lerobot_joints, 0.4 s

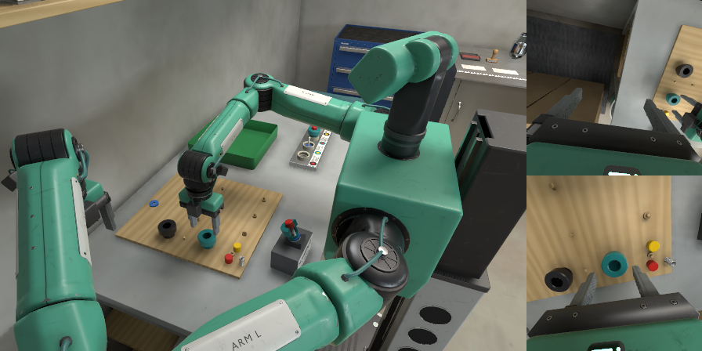R joints 95 11 -99 101 -86 82 3, 492 59 91, -1 -1 -100, -100 6 1, 64. L joints 104 57 -83 100 -80 106 -136, 571 341 278, 1 0 -100, 0 -100 0, 110. Torso joints 542. Camera 118 619 767, 27 -75 -60, -94 -35 2
{"right_j1.pos": 95.3, "right_j2.pos": 11.0, "right_j3.pos": -98.8, "right_j4.pos": 101.0, "right_j5.pos": -86.1, "right_j6.pos": 81.9, "right_j7.pos": 2.6, "right_grip.pos": 58, "left_j1.pos": 103.8, "left_j2.pos": 56.8, "left_j3.pos": -83.5, "left_j4.pos": 99.5, "left_j5.pos": -79.8, "left_j6.pos": 105.9, "left_j7.pos": -135.5, "left_grip.pos": 100, "t1.pos": 541.9}

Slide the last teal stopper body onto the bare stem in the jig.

{"right_j1.pos": 94.1, "right_j2.pos": 11.1, "right_j3.pos": -100.0, "right_j4.pos": 101.2, "right_j5.pos": -87.5, "right_j6.pos": 80.7, "right_j7.pos": 2.8, "right_grip.pos": 58, "left_j1.pos": 103.7, "left_j2.pos": 56.9, "left_j3.pos": -83.6, "left_j4.pos": 99.6, "left_j5.pos": -79.9, "left_j6.pos": 105.7, "left_j7.pos": -135.5, "left_grip.pos": 100, "t1.pos": 543.9}
